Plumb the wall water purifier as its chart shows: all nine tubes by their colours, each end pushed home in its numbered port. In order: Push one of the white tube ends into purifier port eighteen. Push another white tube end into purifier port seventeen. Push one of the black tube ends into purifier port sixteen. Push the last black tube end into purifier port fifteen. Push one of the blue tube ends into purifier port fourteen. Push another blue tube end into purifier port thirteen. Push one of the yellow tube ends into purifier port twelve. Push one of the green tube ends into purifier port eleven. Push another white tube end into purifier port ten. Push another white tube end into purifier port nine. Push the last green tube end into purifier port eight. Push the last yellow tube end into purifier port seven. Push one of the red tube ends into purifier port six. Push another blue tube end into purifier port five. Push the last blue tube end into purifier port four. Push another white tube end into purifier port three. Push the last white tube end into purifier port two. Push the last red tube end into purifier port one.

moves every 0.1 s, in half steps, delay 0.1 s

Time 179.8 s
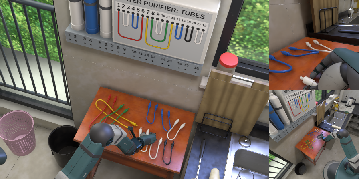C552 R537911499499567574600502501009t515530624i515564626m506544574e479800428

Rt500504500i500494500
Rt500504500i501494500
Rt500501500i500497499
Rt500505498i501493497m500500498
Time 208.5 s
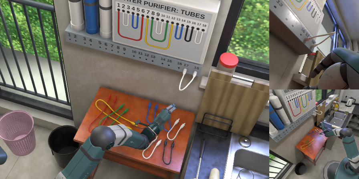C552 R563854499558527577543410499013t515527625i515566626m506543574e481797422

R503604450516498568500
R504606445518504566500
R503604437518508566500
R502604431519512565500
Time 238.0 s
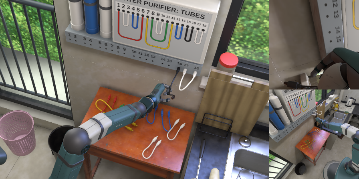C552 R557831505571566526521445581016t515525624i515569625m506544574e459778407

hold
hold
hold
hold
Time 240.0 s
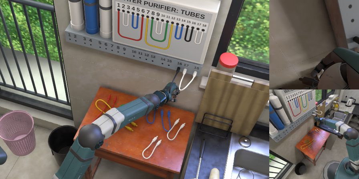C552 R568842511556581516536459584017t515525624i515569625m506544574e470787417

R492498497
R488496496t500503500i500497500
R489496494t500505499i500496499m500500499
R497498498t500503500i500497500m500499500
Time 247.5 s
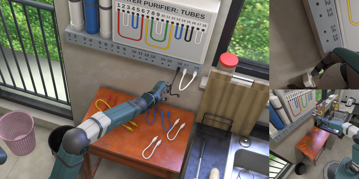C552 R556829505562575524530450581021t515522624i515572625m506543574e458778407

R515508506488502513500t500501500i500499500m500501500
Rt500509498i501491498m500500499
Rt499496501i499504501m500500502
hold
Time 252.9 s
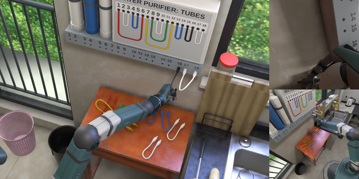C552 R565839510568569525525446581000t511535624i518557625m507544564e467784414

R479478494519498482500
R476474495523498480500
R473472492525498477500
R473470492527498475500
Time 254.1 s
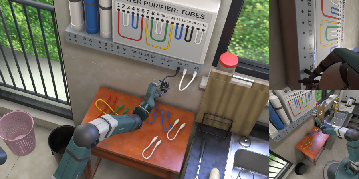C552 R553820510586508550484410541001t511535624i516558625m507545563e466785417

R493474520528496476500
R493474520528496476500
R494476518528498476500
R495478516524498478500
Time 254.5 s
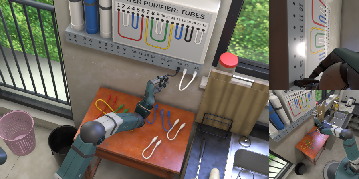C552 R551813514584483551468408522001t511535624i516557625m507545563e471791424

R497480520520498483500
R499478522515498486500
R503480522509498492500
R504484521504498498500
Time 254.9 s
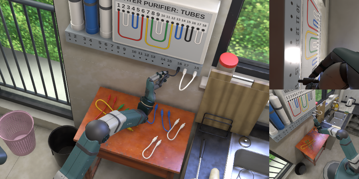C552 R551808518581467549457410510001t512535624i516557625m507545563e475798430

hold
hold
hold
R500498500
hold
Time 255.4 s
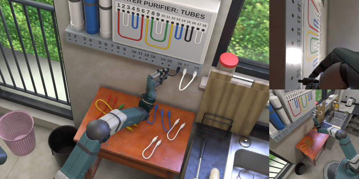C552 R551807520580466550457410509001t512535624i516557625m507545563e476800432

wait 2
R500500503503496500500
R501502506507494500500
R504504508510492500500
R503504510510492497500
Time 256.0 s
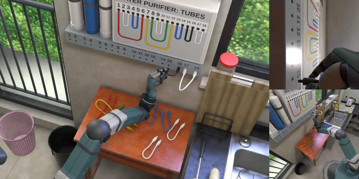C552 R552807520579465550457410506001t512535624i516557625m507545563e476801432

R503502510508494499500
R502502507507496498500
R502500504
hold
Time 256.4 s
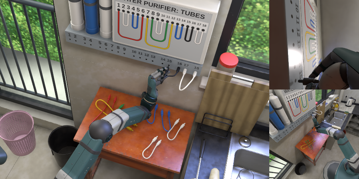C552 R552807522576461552456410498001t512535624i516558625m507545563e478805435

hold
hold
hold
hold
hold
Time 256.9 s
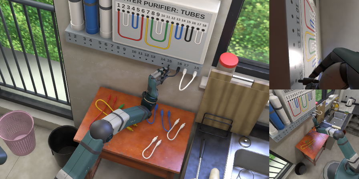C552 R552807523576461552455411498001t512535624i516558625m507545563e478806435

hold
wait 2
R500498500
R500498503
R502498507498502499500
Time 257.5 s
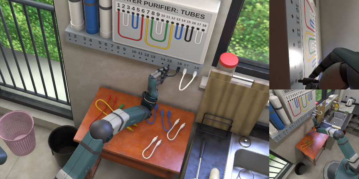C552 R552807523576461552455411498001t512535624i516558625m507545563e478806435

R503500512
R505500514
R503500512
hold
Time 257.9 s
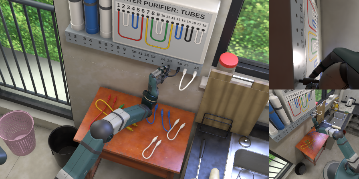C552 R553807525576461551455411499001t511535624i516558625m507545563e479807436

R501502506
hold
hold
hold
R501502508500498500500t506531485i506469483
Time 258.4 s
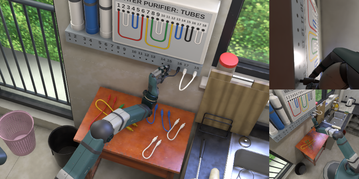C552 R553807525576460551455411499001t511535624i516558625m507545563e479808436

R503502512502496501500t507533484i507467482
R505504516
R505506516
R507508518
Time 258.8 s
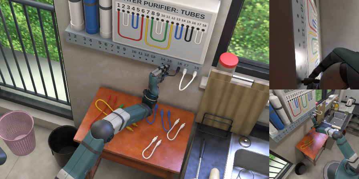C552 R553807526575460552455411497000t509537623i516558625m507545563e479809437

R508510519
R508510519
R508510516t513530486
R508510516
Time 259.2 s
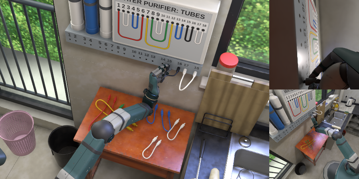C552 R554807527575459552454411496000t506538622i516558625m507545563e480811438

Rt512530486
hold
R506510515
hold
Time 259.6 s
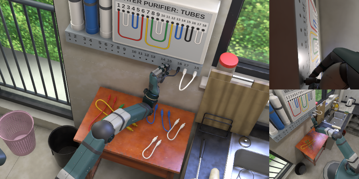C552 R554807527575459552454411496000t507538622i516558625m507545563e480811438

hold
R506506512498498503500
R506502512499496504500
hold
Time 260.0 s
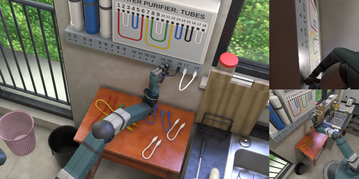C552 R554807528575459552455411496000t506539622i516558625m507545563e480811438

hold
hold
R505500514499498502500
R505496514
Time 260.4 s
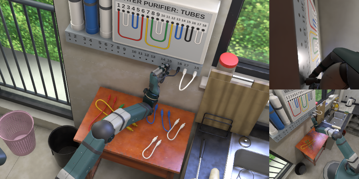C552 R554807528575460553455411495000t506539622i516558625m507545563e480811438

R505498514499498502500
R503506510t513529486
R497510510
R496512512
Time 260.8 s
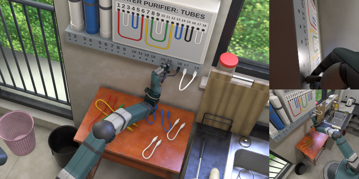C552 R556806528575460553456410494000t507543620i517553624m507545563e481811438

R492510514
R489508514
hold
R492508514
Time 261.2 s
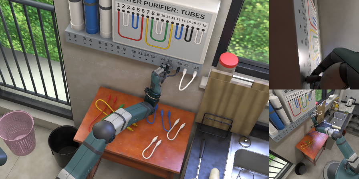C552 R556806528575460553456410494000t507544620i517553624m507545563e480811438

hold
hold
R489508514499496502500t511522491i505474486m500500501
R488510513498494503500t509508498i502488495m500500502
R486510512495498504500t507491502i499506500m500500506
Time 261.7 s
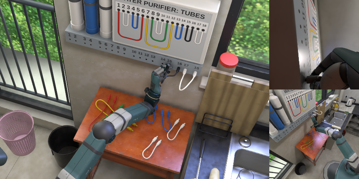C552 R556806528574460554456410494000t507543621i517553624m507545563e480811438

R486510509493502502500t507488503i499509501m500499507
R484508505489506502500t509484503i499512500m499499507
R486502495484512501500t510489502i499510501
R492500491483514500500t510491501i499505500m500500502
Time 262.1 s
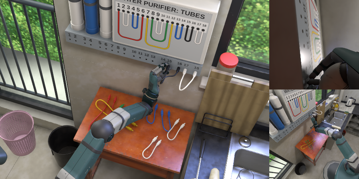C552 R553807529576464554458409500010t511530624i515564625m506544570e478807437

R494502491483514500500t507494501i500500501m500500502
R497502490486512499500t504498500i500498500m500500502
R496500492490508500500t498503500m500500502
Rt496505500m500500502
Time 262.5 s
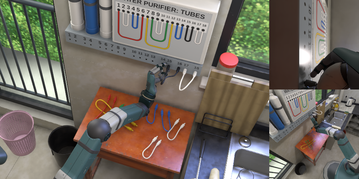C552 R552808527580469551458410512018t520522625i515567626m506544572e476803434

hold
R500500500
R499500502t499501500
hold
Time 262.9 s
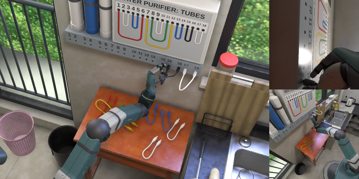C552 R552808527581471550458410515013t516527625i515566625m506544574e475802434

hold
R505496496t500503499i500497499
R509494492500502500500t500509498i501492498m500500498
Rt499505500i500496500m500500501
Ri500498501m500500501
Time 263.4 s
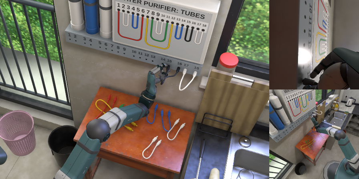C552 R553807526582471550458410515008t516530624i516563625m506544574e476801433

Rt500496501i500499501
Ri500496500
Rt500497500i500495500
R502500501i501495500
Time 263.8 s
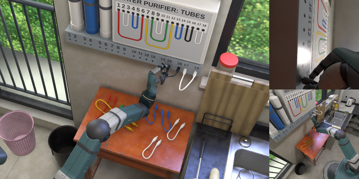C552 R553807526582471550458410515007t515530625i516560625m506544574e476801433

Rt500511497i501492497m500500499
Rt502523493i503481492m500500497
Rt504532487i506472485
Ri506471484m500500497
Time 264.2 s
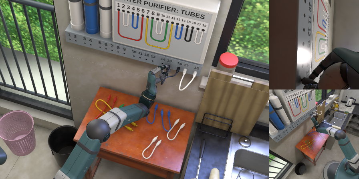C552 R553807526582470550458410515003t515533624i516557625m506544573e476801433

R500500500t503530487i506470484m500500497
Rm500500497
R502500504500498500500m500500497
R501500508502496501500m500500497
R503502512
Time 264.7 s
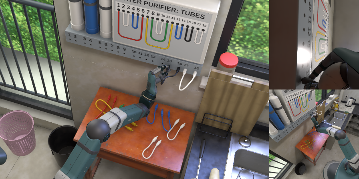C552 R553807526582470550458410515002t515534624i516557625m506544569e476802433

R504504515t505530487m500500497
R505506516i506471485m500500497
R507508518
R508508516m500501498
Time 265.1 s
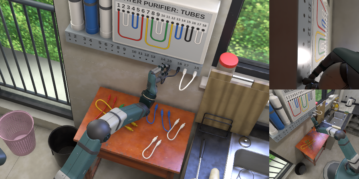C552 R553807526581470550458410513002t512534624i516557625m507544565e476803434

R508508516
hold
R508508513
hold
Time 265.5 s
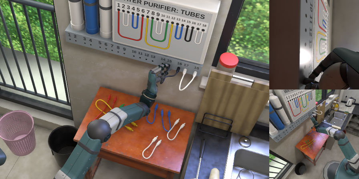C552 R553807527581470550458410513002t513534624i516557625m507545563e477804435

hold
R506508509498498503500
R505508506499496504500t506522492i504478490
Rt502508498i501492497
Rt500499500i500501500
